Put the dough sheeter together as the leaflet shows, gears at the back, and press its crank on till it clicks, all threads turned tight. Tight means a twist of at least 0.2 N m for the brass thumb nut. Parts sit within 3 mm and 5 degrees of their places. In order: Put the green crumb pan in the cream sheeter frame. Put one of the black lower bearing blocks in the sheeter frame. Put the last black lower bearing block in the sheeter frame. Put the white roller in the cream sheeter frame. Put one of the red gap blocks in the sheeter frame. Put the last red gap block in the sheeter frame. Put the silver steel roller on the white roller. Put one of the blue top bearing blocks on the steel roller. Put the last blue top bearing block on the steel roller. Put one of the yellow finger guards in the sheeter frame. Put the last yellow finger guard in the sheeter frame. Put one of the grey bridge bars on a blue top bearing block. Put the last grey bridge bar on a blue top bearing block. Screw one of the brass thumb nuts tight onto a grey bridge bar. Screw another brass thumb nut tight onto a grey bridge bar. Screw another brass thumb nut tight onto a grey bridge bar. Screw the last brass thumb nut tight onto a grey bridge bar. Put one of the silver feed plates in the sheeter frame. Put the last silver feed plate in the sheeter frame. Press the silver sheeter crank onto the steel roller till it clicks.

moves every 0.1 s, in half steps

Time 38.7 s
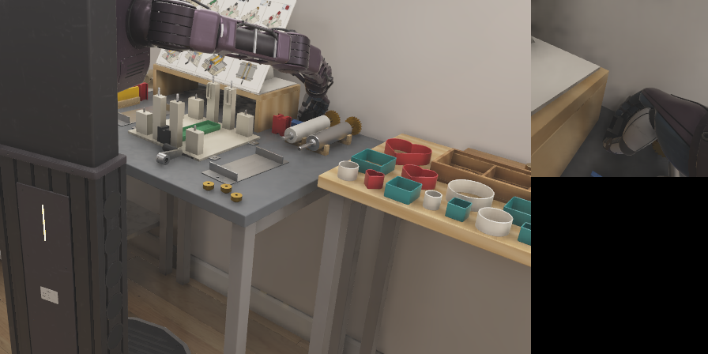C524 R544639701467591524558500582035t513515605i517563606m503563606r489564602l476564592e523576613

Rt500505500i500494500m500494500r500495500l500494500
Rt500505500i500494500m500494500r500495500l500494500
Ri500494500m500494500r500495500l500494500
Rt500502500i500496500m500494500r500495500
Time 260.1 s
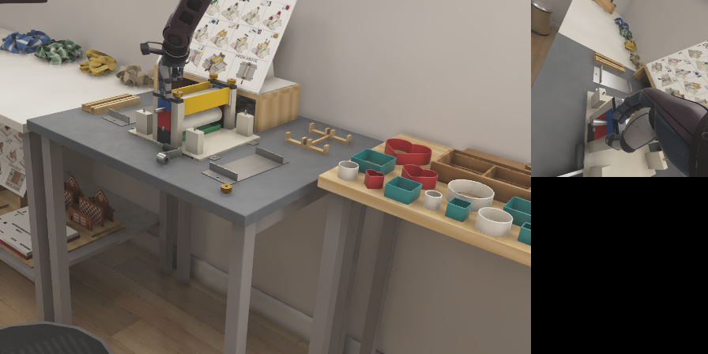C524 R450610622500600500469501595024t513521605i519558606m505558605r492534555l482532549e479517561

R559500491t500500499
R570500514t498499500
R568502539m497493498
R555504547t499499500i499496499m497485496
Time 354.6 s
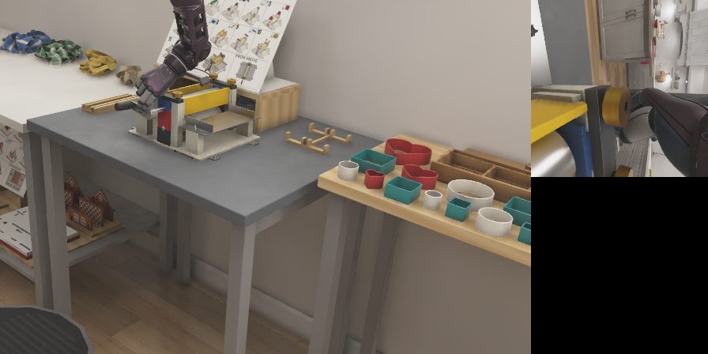C524 R435619622439578517474501403000t519534604i521549606m507544605r491536547l482535543e453533596

R503498508505500498500
R503498508505502498500i497488495
R504498506
hold
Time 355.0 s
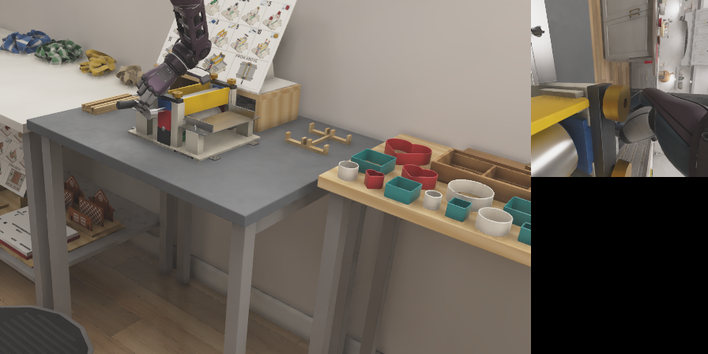C524 R435619623441578520474505404000t519534604i520550606m507543605r491536547l482535543e454533596

hold
hold
R505498504505502498500
R507498505512502496500
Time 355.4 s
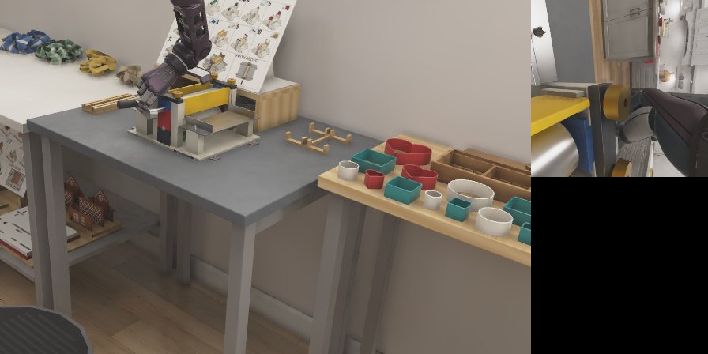C524 R435619624441578521473506404000t519535603i520550606m507543605r491536547l482535543e454533596

R509498505519496495500
R510498508523490492500
R510500508516492493500t497514494
hold
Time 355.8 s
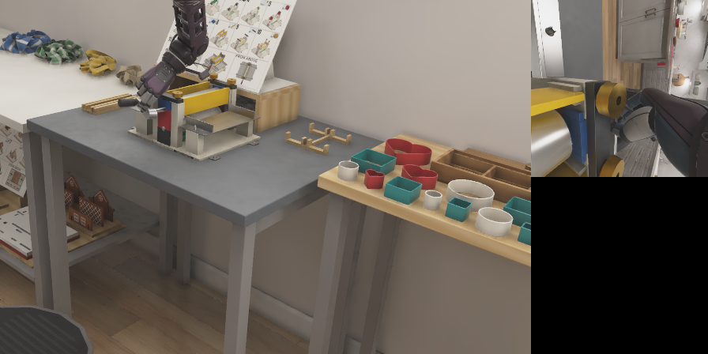C524 R435619624443577528478518404000t520536603i519552607m507543605r491536547l482535543e456530592

hold
R512500509506492496500
R513500511511486494500t495513495m498493496
R515500512511488494500
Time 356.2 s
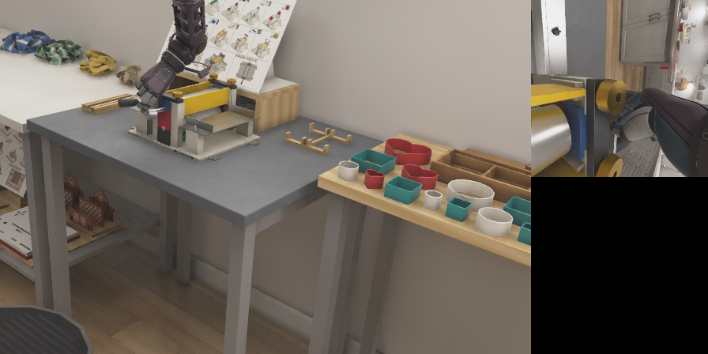C524 R435619624443577528482522404000t520537603i519553607m507543605r491536547l482535543e456529592

R515500512506494496500
hold
hold
R515502512508492495500
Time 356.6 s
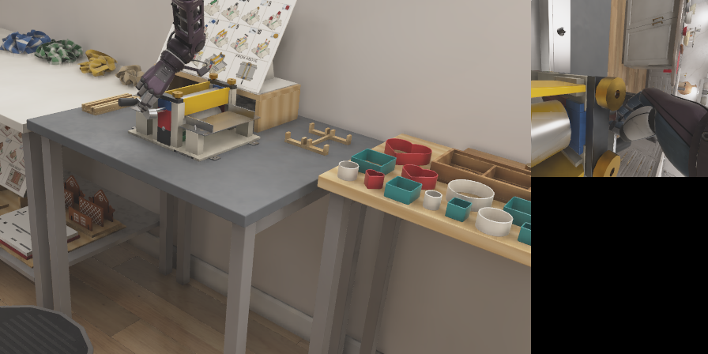C524 R435618624443577528484523404000t520537603i519554607m506543605r491536547l482535543e456529592

R517502513512484492500
R518502515
R518502515506494496500
hold
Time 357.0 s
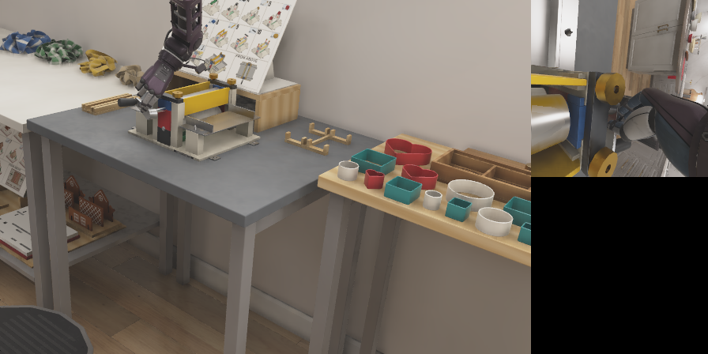C524 R435618624443577528491528404000t520538603i518555607m506543604r491536547l482535543e457528592

hold
R515502512500500500500
R512502507495502502500
R509502504490504503500
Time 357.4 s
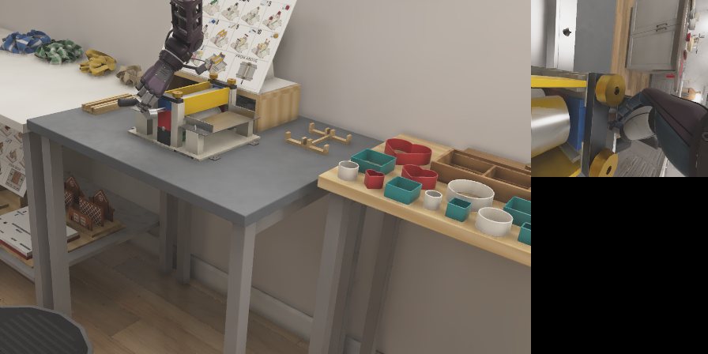C524 R435618624442577527489525404000t520538603i518554607m506543604r491536547l482535543e457528592

R504502500491506501500
R501502496491506501500
R500500496490506503500t495513494m498494497
R496500494490506505500i499486495
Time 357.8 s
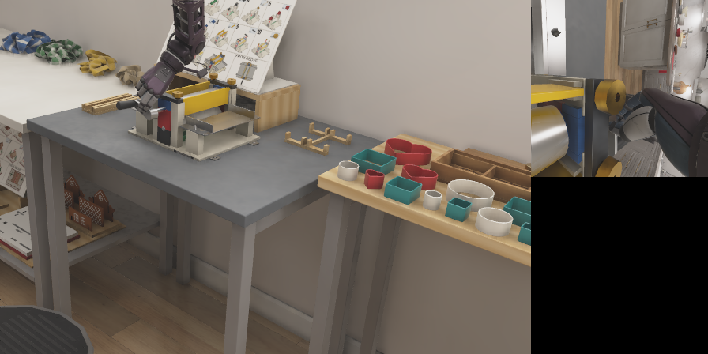C524 R435619623442578524484518403000t520536604i520551607m506543605r491536547l482535543e456529593

R492498493488506504500
R490498492488506504500
R489498489488506504500t497515493i498489496m500492495
R489500489490508505500
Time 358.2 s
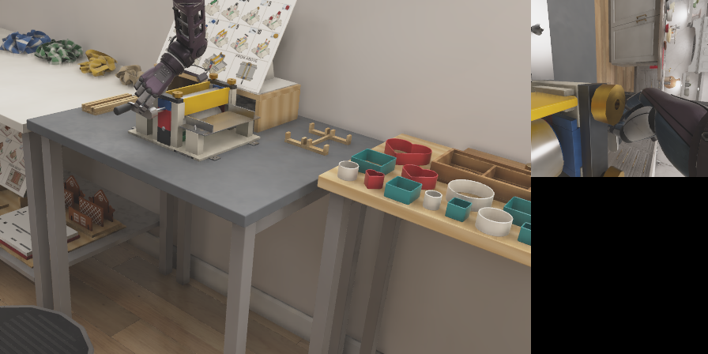C524 R434619621441578520479509403000t518535604i521549606m504544605r491536547l482535543e456531593

R490498488490508505500
R489498489490506503500t499517493
R491500490490506503500
R493500495493504502500
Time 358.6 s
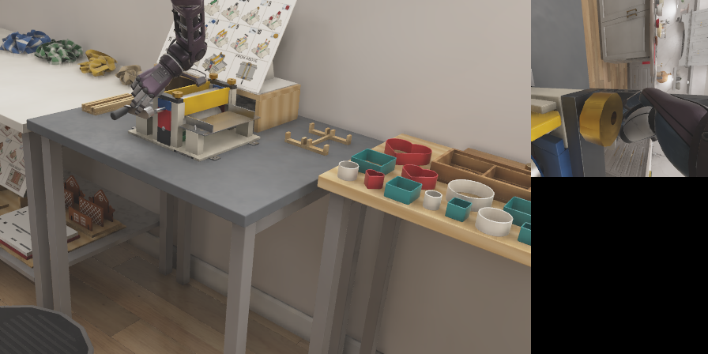C524 R432619619440578517474501403000t518535604i521549606m504543605r491536547l482535543e455532593

R496498499t500515493i497489496
hold
hold
Rt500517492
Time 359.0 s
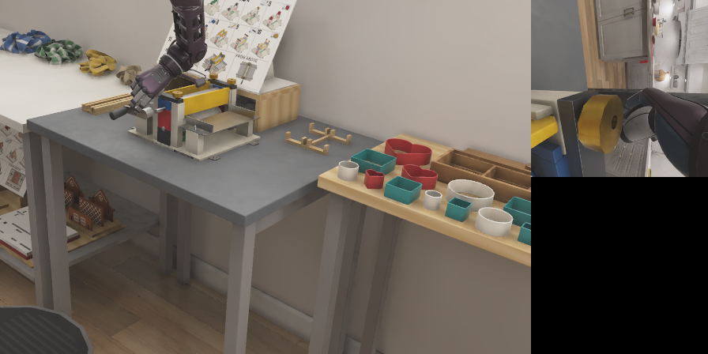C524 R432619619440578517473500404000t518535604i521550606m504543605r491536547l482535543e455532593

R498500499498502506500
R496500499495508519500e484504530
R496500499497510520500e480496546
hold
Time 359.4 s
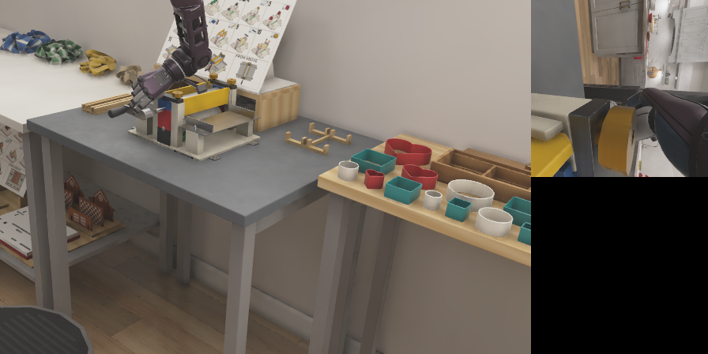C524 R432619619433572518469495405000t518536603i521550606m504543605r491536547l482535543e453533598

R498498499499502502500t501516493i497488496
R499498497
Rt501517492
hold
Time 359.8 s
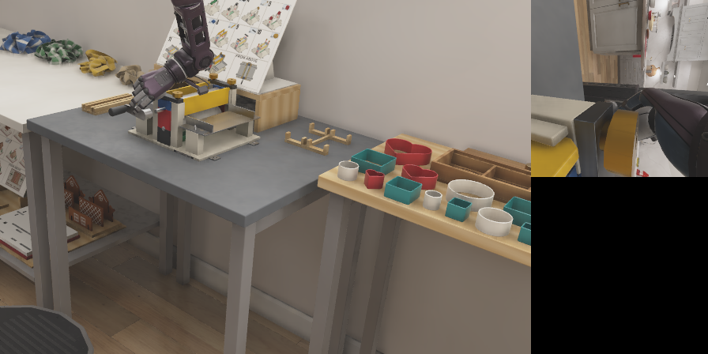C524 R432619618433572518468495405000t519535603i520550606m504543604r491536547l482535543e452533599

hold
hold
hold
R498492484500512500500
R497484469502522501500e532480439
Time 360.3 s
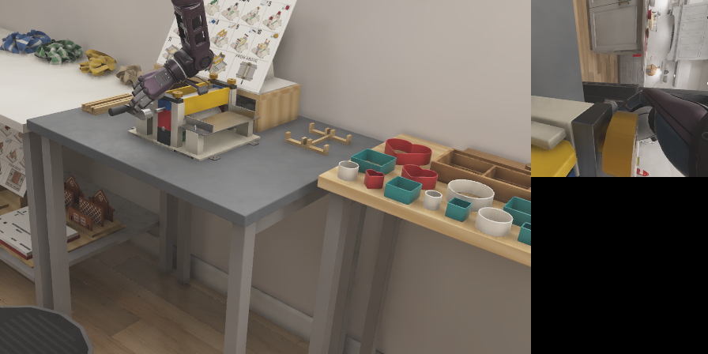C524 R432618618433572520466494406000t519536603i520550606m504543604r491536547l482535543e453532598

R502484462502530501500e536486424
R505490464502534501500e530496417
R511500472499536502500e519506424
R514506480499538502500e511512427
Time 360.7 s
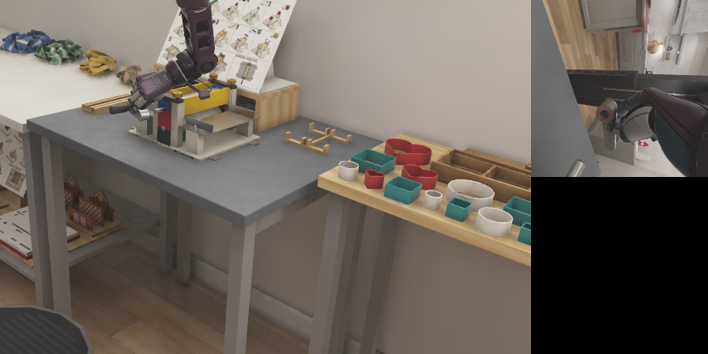C524 R434617611440571536444495417000t519536603i520550606m504543604r491536547l482535543e459530581

R517510483502538501500e507518432
R519512484502538501500e503518437
R519512484500536500500
R517512485502536501500
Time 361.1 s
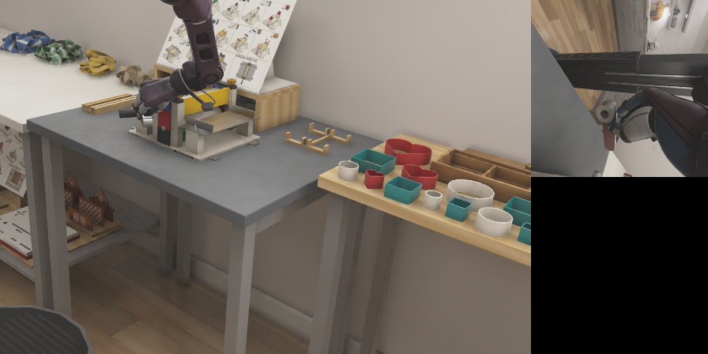C524 R438619608451571551424495435000t519536603i520550606m504543604r491536547l482535543e460534569

R516514487502538501500
R517516485501538503500t502517492e493518450
R517520485501538503500e491520451
R518522486500538500500
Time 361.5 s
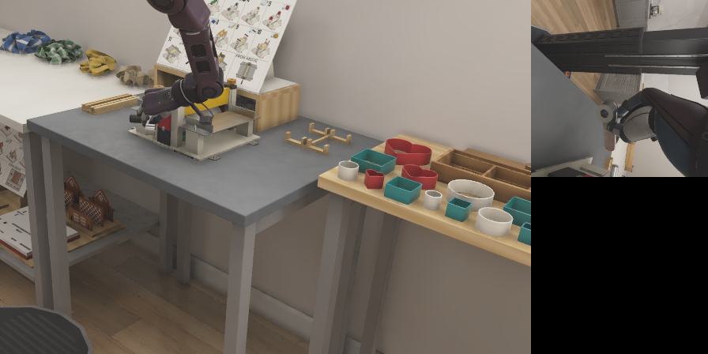C524 R443623606466569563409494458000t520536603i520550606m504542604r491536547l482535543e459537559

R518528486500536500500
R517534485502536501500
R515540484502536501500
R512546485500534500500
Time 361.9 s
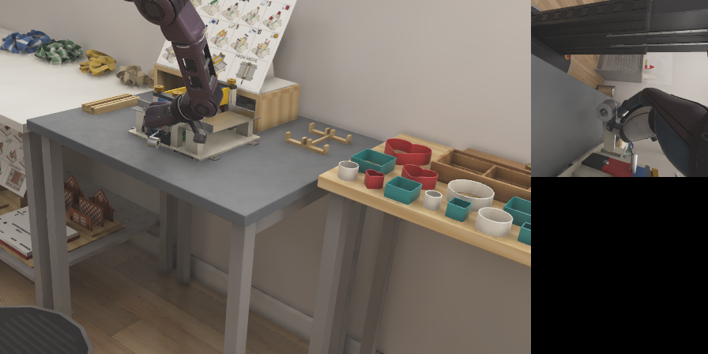C524 R447630603484569570402493484000t520536603i520550606m504542604r491536547l482535543e457542554

R509544487500528500500
R505536491500520500500
R501520496
R498506499
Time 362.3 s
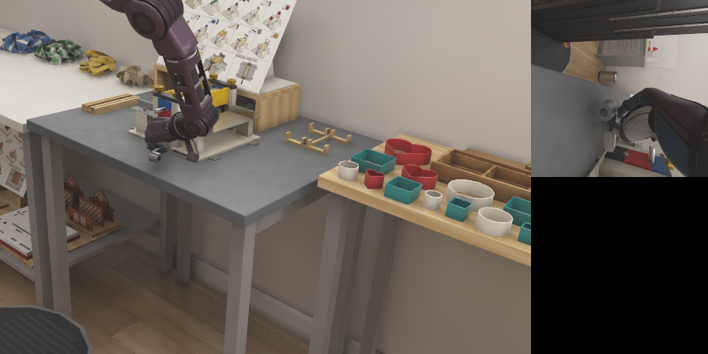C524 R449638601494569572400493498000t520536603i520550606m504542604r491536547l482535543e454548553

hold
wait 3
R499496502
R499496504
hold
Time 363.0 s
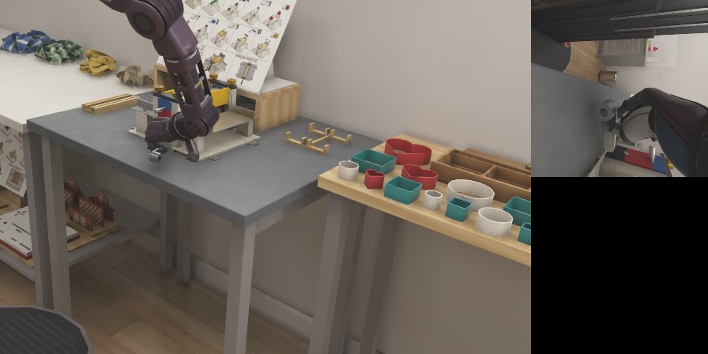C524 R450638601494569572400493498000t520536603i520550606m504542604r491536547l482535543e454548553

hold
Ri497487495m501495497
hold
R498502499
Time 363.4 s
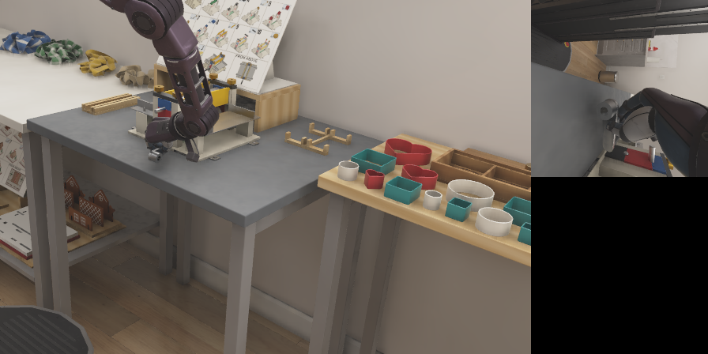C524 R449638601494569572400493498000t521536603i519550606m505542604r491536547l482535543e454548553

R498506499t499517492i498488496m500496498
R497508501
R499508502
R498508499
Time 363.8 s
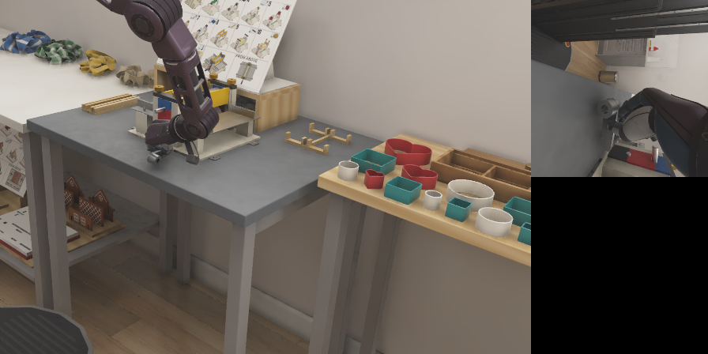C524 R450640601494569572400493498000t522536603i519550606m506542604r491536547l482535543e453550554

R498510499
R498510499
R497508501
R498498499
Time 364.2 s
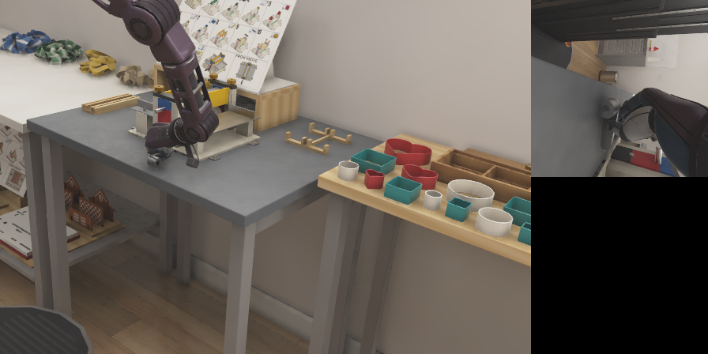C524 R449641601494569572400493498000t522537603i519550606m506542604r491536547l482535543e452552555

hold
hold
hold
hold
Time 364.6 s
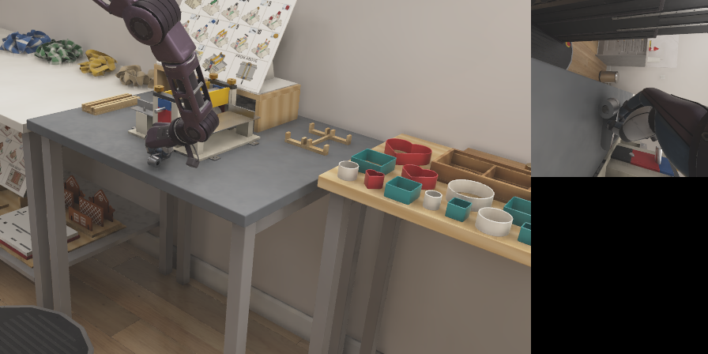C524 R450641601494569572400493498000t522537603i519550606m506542604r491536547l482535543e452551555

hold
Rt498514493i499490496m499497498
Rt499506498i500496499m500499499
Rt500499500i500501500m500501500
Rt500497500i500503500m501503500
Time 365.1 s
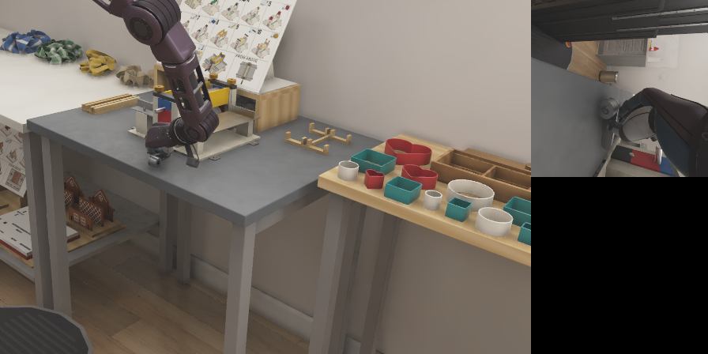C524 R450641601494569572400493498000t522536603i519551607m506543605r491536547l482535543e452551555

Rt500495500i499504500m500504500
Rt496489501i500507499m500512500r500500501l500500501
Rt494489501i501504499r500498505l500498505
Rt493492501m500508501r500499504l500499504
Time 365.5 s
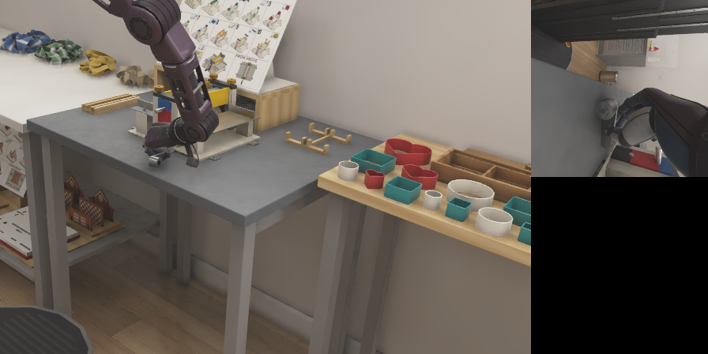C524 R450641601494569572400493498016t519527604i519557606m506553604r491535549l482534544e452551555

Rt495497501i501499500l500499502
Rt496499501r500500502l501499502
Rt498500500i500499500m499500500l501499502
hold
Rr500500502l500500502
hold
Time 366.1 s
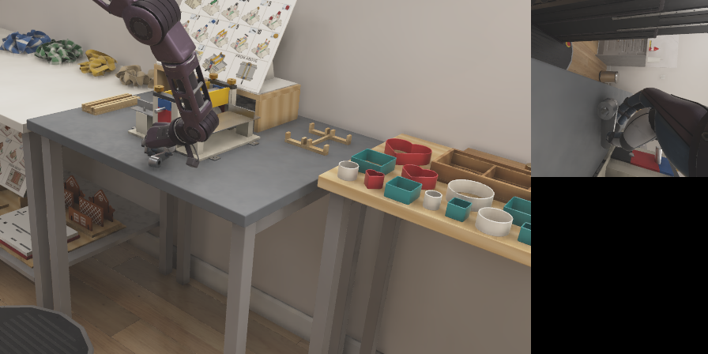C524 R450641601494569572400493498020t513524604i520556606m505556605r491534553l482533549e452551555

Rr500500502
hold
R497498501496502500500
R497496503487508501500
R497496503475512503500
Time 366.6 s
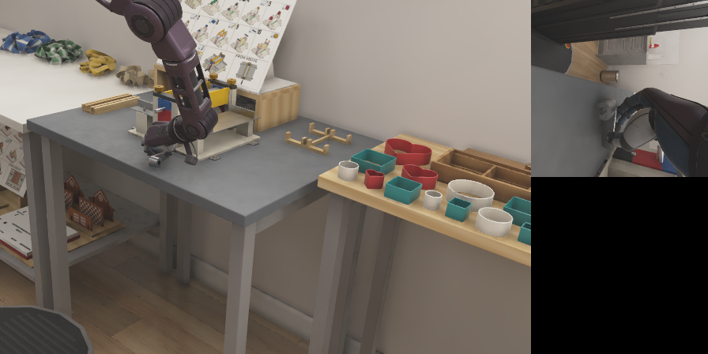C524 R449641601496574568400492502020t513524604i520556606m505556605r491534555l482533550e453550554

R495496502468514505500
R495494502464516505500
R497494503464516505500
R496496505464516505500
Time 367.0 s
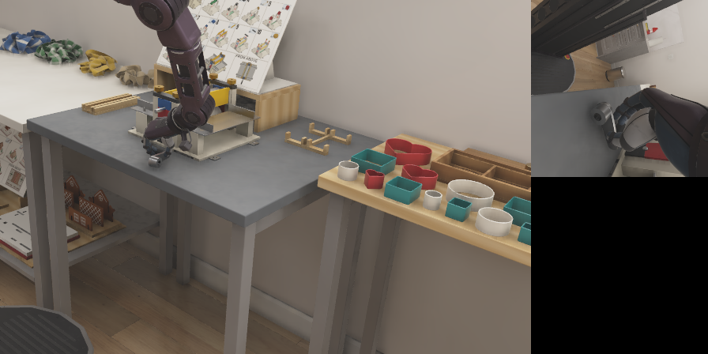C524 R449641601499588547402491516020t513524604i520556606m505556605r491534555l482533550e456544555

R494496504463516507500
R494496504463516507500e508484523
R497496503464516505500e506490517
R497496503464516505500e504494517
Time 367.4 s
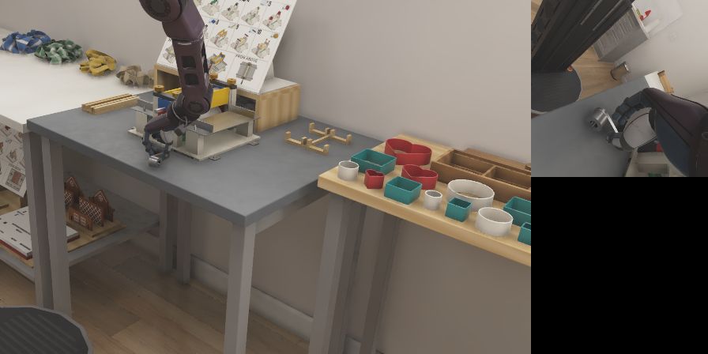C524 R449640601499597522405493530020t513524604i520556606m505556605r491534555l482533550e458540560

R496498505464516505500e503498520
R496504505464514505500
R497516503468514505500e494516532
R499520504475510503500e490522526
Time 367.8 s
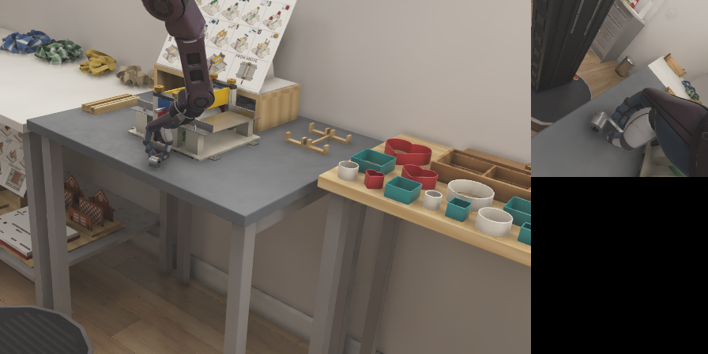C524 R448643601497600499409498540020t513524604i520556606m505556605r491534555l482533550e458541565

R497512501487506501500
hold
hold
hold
R497500501
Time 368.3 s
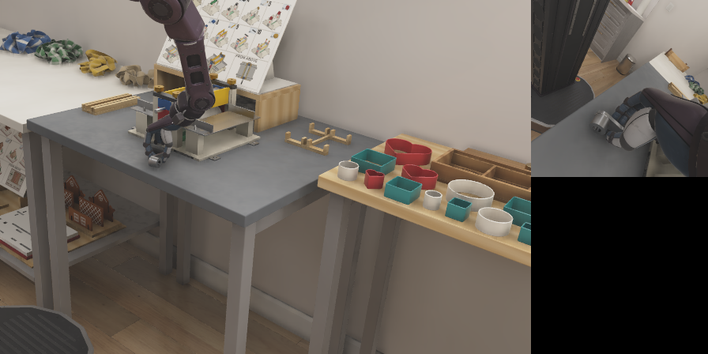C524 R448644600496600495409499542020t513524604i520556606m505556605r491534555l482533550e457543567

Rt499504500i500494500m500495500
R497502501
R496494499499500502500t500504500i500494500m500495500
R496472500499498502500t500504500i500494500m500495500
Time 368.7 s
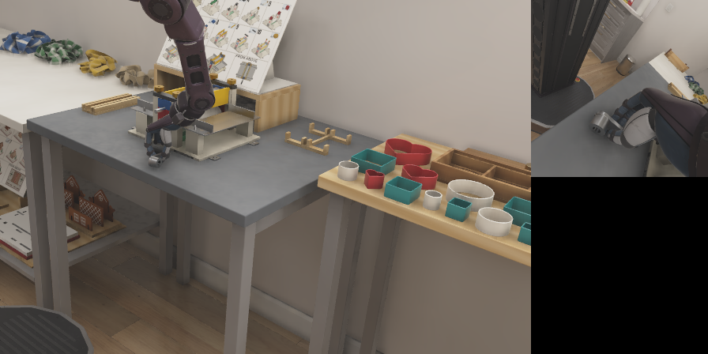C524 R448643600496600495409498542010t513527604i520550606m505551605r491534555l482533550e457543567

R494452504503490499500t500504500i500494500m500495500e514466480
R488444510505478498500t500504500i500494500m500495500e514462480
R483448515506468496500t500499500i500495499m500495500e511468489
R482460519506462496500m500495500
